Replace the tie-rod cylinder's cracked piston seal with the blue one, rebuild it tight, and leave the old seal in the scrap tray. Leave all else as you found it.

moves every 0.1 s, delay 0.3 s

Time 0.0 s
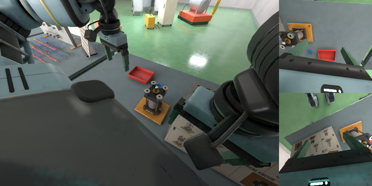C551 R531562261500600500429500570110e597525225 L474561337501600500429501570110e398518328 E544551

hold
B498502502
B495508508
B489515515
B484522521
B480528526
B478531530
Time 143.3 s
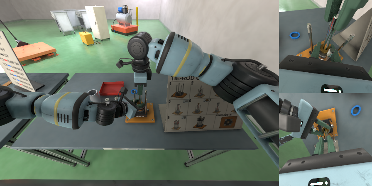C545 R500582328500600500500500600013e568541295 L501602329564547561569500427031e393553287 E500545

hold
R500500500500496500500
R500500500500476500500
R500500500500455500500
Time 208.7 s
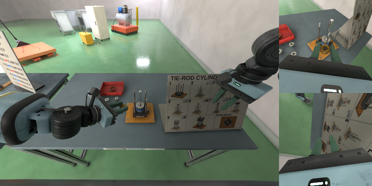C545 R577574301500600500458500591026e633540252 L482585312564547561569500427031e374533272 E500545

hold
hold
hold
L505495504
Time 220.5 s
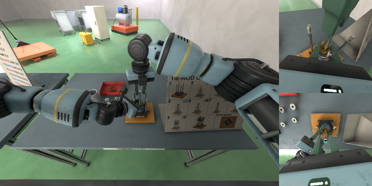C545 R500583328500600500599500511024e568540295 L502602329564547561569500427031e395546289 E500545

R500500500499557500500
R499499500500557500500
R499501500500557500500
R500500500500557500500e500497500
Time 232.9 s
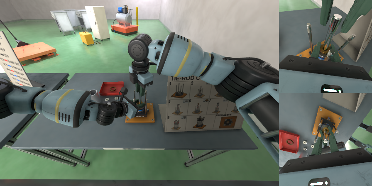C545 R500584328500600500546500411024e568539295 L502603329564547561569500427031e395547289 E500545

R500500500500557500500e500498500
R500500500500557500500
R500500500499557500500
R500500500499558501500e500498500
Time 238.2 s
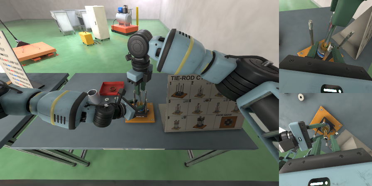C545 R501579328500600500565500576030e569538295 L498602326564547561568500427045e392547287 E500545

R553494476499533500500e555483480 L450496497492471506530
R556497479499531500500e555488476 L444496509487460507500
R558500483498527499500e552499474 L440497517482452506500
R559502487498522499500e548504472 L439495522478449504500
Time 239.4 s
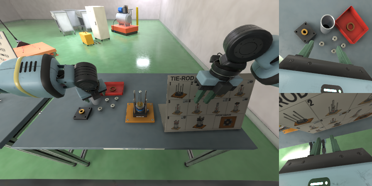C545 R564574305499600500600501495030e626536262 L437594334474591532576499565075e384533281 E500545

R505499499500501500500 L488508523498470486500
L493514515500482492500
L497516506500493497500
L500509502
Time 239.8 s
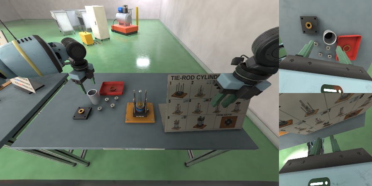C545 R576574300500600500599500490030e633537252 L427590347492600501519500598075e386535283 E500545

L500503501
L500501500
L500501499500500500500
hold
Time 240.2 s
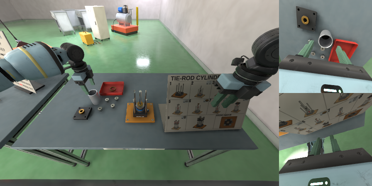C545 R577574301500600500599500490030e633537252 L425595351500600500502500600075e387539284 E500545

hold
L500506500
L499513500
L498521499
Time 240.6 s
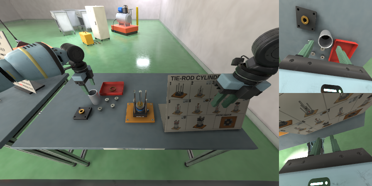C545 R577574301500600500599500490030e633537252 L425596351500600500502500600075e387539284 E500545

L499524499
L500521499
L500514500
hold
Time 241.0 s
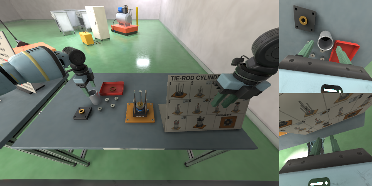C545 R577574301500600500599500490030e633537252 L425601351500600500502500600075e387541284 E500545

L500502500
L500500500500500500474
hold
hold
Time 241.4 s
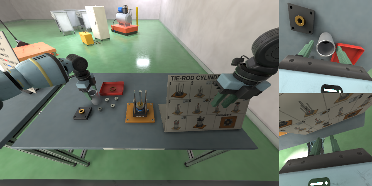C545 R577574301500600500599500490030e633537252 L425607351500600500502500600075e387545284 E500545

hold
hold
L500500500500500500492
hold
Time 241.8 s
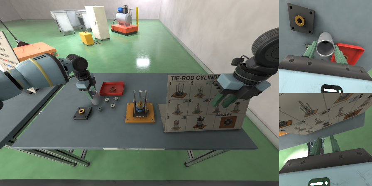C545 R577574301500600500599500490030e633537252 L425608351500600500502500600056e387545284 E500545

hold
L500494500
L501487500
L504477499e501486501
L509470498
L521467494500499501500
L534468491500499502500
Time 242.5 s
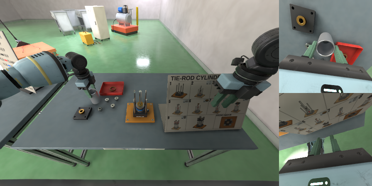C545 R577574301500600500599500490030e633537252 L425604350500600500502500600056e387544283 E500545

L543469488500499503500
L548468487500499502500e521482510
L549468487500499501500e524480510
L549468487e527480510
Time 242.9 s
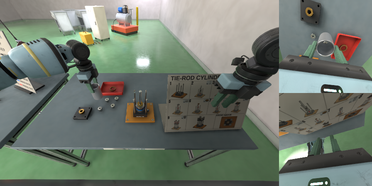C545 R577574301500600500599500490030e633537252 L436590347498600500501500600056e389537285 E500545

L549467486
L549467486
L549468486500500499500
L549468487500500498500e533481505
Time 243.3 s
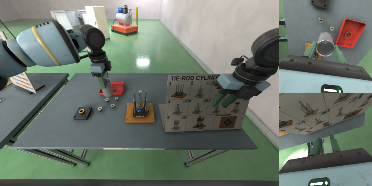C545 R577575301500600500599500490030e633538252 L457577341496600501500499600056e400529289 E500545

L550471486500501498500
L550474485500501498500
L548484484500501498500
L542497486500501498500e529495502
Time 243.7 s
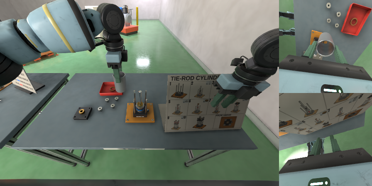C545 R577575301500600500599500490030e633537252 L478563335497600500500500600056e414521292 E500545

L529512490
L515524495
L505535498
L501540500
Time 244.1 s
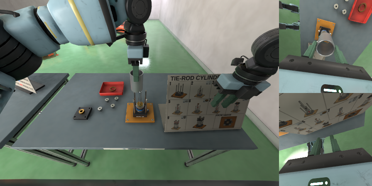C545 R577574301500600500599500490030e633537252 L497558328500600500502500600056e428517293 E500545

L500541500e494519504
L500539499e495517503
L500530499e498515503
L500519500e500509502
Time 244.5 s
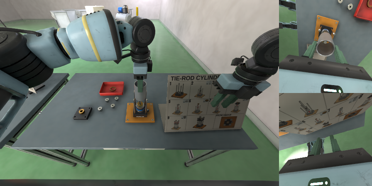C545 R577574301500600500599500490030e633537252 L499574327500600500502500600056e429524295 E500545

L499510500
hold
hold
hold
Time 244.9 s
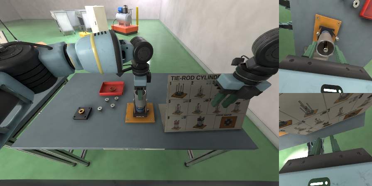C545 R577574300500600500599500490030e633537252 L499585327500600500502500600056e428530296 E500545

hold
L500501500
L500502500
L500503500
L500504500
L500505500
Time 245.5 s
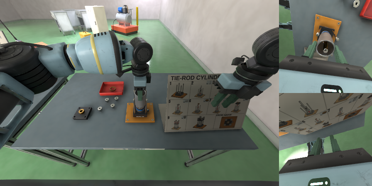C545 R577574301500600500599500490030e633537252 L499585327500600500502500600056e428530296 E500545

L500505500
L500505500
L500506500
L500506500
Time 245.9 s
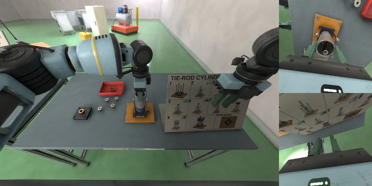C545 R577574301500600500599500490030e633537252 L499587327500600500502500600056e428531297 E500545

L500505500
L500505500
L500505500
L500505500
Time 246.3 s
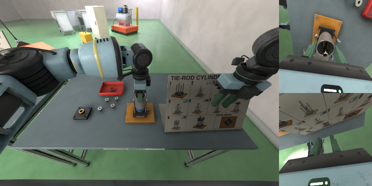C545 R577574301500600500599500490030e633537252 L499590327500600500502500600056e428533297 E500545

L500505500
L500505500
L500505500
L500505500
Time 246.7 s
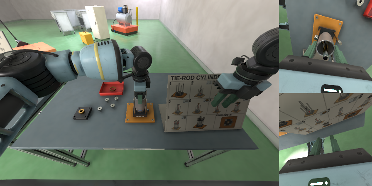C545 R577574301500600500599500490030e633537252 L499592327500600500502500600056e428534297 E500545

L500505500
L500505499
L500505499
L500505500
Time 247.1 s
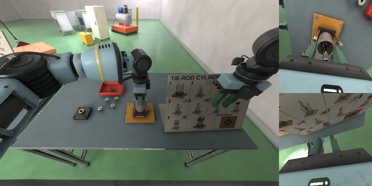C545 R577574301500600500599500490030e633537252 L499595327500600500502500600056e428535297 E500545

L500505500
L500504500
hold
hold
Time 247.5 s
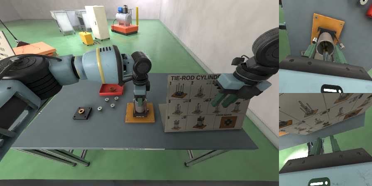C545 R577574301500600500599500490030e633537252 L499597327500600500502500600056e428537297 E500545

L500500500
hold
hold
hold
L500500500500500500514
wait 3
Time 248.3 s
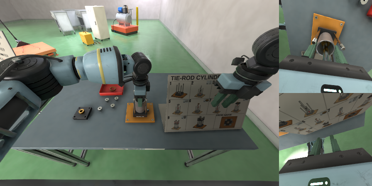C545 R577574301500600500599500490030e633537252 L499597327500600500502500600056e428537297 E500545

L500499500
L500495500
L500489500
L500480500
L500473500
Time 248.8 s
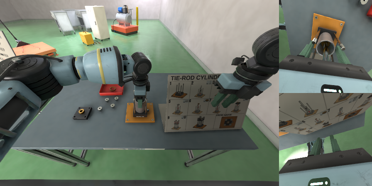C545 R577574301500600500599500490030e633537252 L499597327500600500502500600070e428537297 E500545

L500470500
L499470500
L496472500e499482497
L489478500e492487497
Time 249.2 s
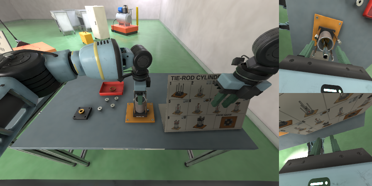C545 R577574301500600500599500490030e633537252 L499589327500600500502500600070e428533297 E500545

L476490500e478494496
L464503499500501500530
L452513499
L446518499
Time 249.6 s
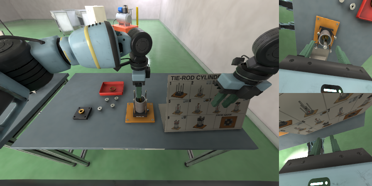C545 R577574301500600500599500490030e633537252 L497578327500600500502500600070e426527296 E500545

L444519499e451511485
L445519498e454509482
L445519498e457510480
L444519499e458511477
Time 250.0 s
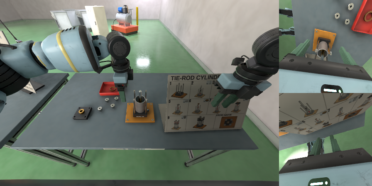C545 R577574301500600500599500490030e633537252 L478582327500600501503499600100e408530293 E500545

L444520499e463511477
L444520499e464511474
L445519498e467510473
L445519498e471509473
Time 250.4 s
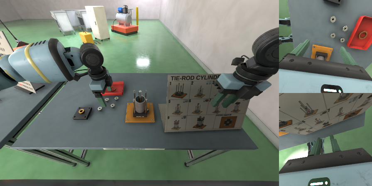C545 R577574301500600500599500490030e633537252 L454590327500600501503499600100e389535284 E500545

L446520498
L450521499
L461525499
L474524500500500501500
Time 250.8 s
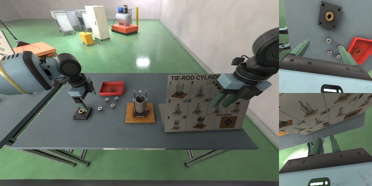C545 R577574301500600500599500490030e633537252 L430599327501600500503500600100e374539273 E500545

L487520500
L496514500
hold
L500502500
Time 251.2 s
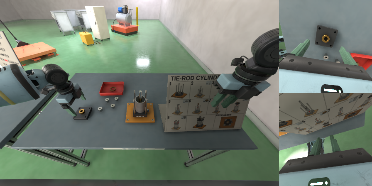C545 R577574301500600500599500490030e633538252 L414608327501600500503500600100e367544265 E500545

L500500500
hold
hold
L500506499
L500513499
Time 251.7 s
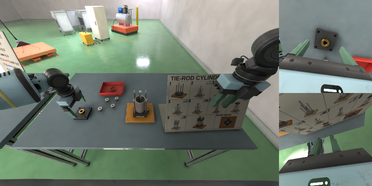C545 R577574301500600500599500490030e633537252 L412613327500600500503500600100e367546265 E500545

L500521499
L500524500e502506503
L500521500
L500512500500500500500
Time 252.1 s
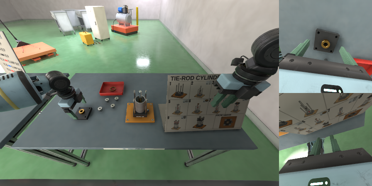C545 R577574301500600500599500490030e633537252 L412616326500600500502500600100e367547265 E500545

L500506500
hold
hold
L500500500500500500474
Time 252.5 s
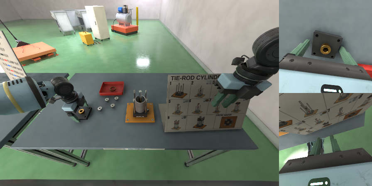C545 R577574301500600500599500490030e633537252 L412623326500600500502500600100e368549266 E500545

hold
hold
hold
hold
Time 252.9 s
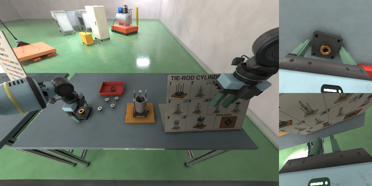C545 R577574301500600500599500490030e633537252 L412624326500600500502500600089e368549266 E500545

L500500499500500500491
hold
L500500500
hold
L500499500
L500495500
L500488500
L503477501
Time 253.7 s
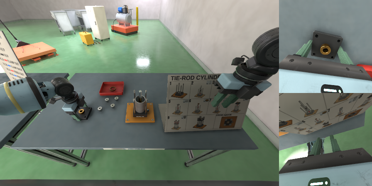C545 R577574301500600500599500490030e633537252 L412624326500600500503500600082e368549266 E500545

L509469502
L521467502500499499500
L533469503500499498500e511487514
L543471503500499498500e516487519
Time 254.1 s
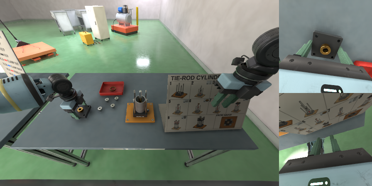C545 R577574301500600500599500490030e633537252 L413617326500600500503500600082e368547265 E500545

L548471504500499498500e521488523
L550470503500500498500e524488524
L550469503500500498500e527487524
L550468502500500498500e527487522
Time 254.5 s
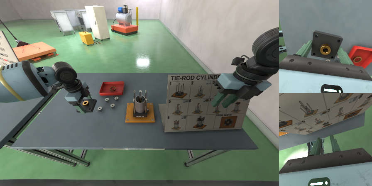C545 R577574301500600500599500490030e633537252 L428604327502600500501500600082e372542270 E500545

L550469502e529485521
L549470501500501499500e533484521
L550468501e535483519
L551471500e538484518
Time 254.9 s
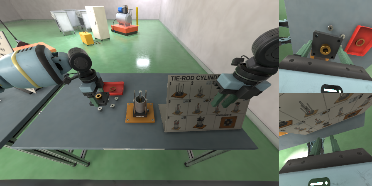C545 R577574300500600500599500490030e633537252 L449591328505600500501500600082e383537280 E500545

L552474500e542484517
L553478500500501501500e545487515
L553482500e548487513
L549491499500500502500
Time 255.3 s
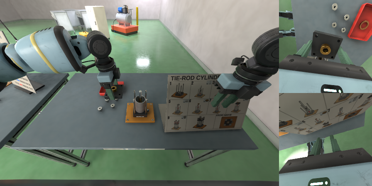C545 R577574300500600500599500490030e633537252 L471579327505600500502500600082e399530289 E500545

L543499499500500503500
L530503500
L517504500501500501500
L506502500
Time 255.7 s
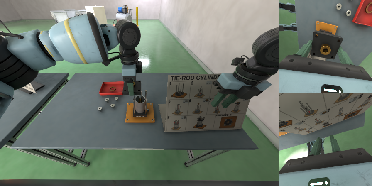C545 R577574301500600500599500490030e633537252 L493573327502600499502501600082e419525294 E500545

hold
hold
hold
hold
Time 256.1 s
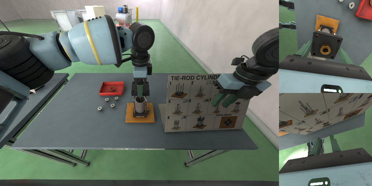C545 R577574301500600500599500490030e633537252 L500575327500600500502500600082e429526296 E500545

L500500500
L500501500
L500502500
L500503500
L500505500
L500505500
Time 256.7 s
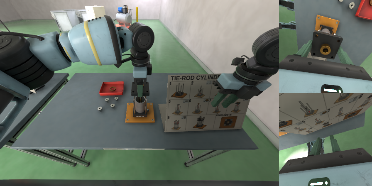C545 R577574301500600500599500490030e633537252 L499575327500600500502500600082e429526296 E500545

L500505500
L500504500
L500505500
L500505500
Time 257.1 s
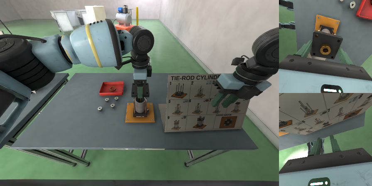C545 R577574301500600500599500490030e633537252 L500577327500600500503500600082e429527296 E500545

L500505500
L500504500
L500504499
L500504499
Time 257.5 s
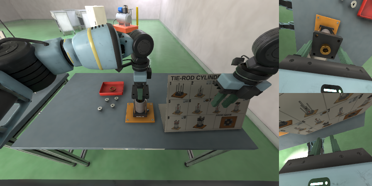C545 R577574301500600500599500490030e633537252 L500580327500600500502500600082e428528296 E500545

L500505500
L500505500e500500500
L500505500e501498500
L500504500
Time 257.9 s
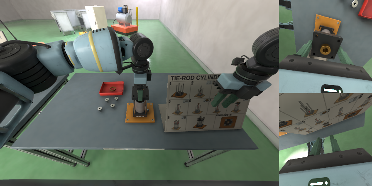C545 R577574301500600500599500490030e633537252 L500582327500600500502500600082e428530296 E500545

L500505500
L500504500
L500505500
L500505500
